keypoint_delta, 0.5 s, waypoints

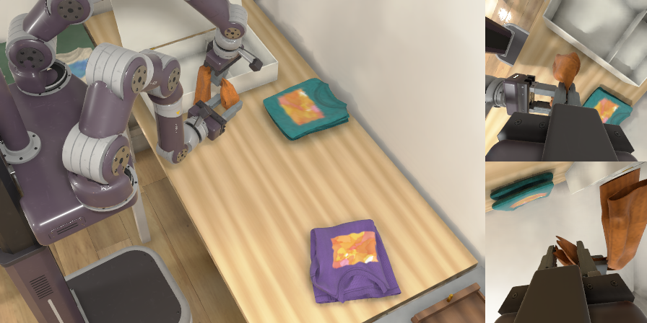R -33 1150 1141, 65 0 76, -74 -19 64, 41. L -67 1100 1174, -20 97 17, 65 0 76, 7. Base. Camera 1313, 0 78 63, 100 0 0

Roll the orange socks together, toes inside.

R497502504491499507508503492 L500500500497500497503500503 B500500500
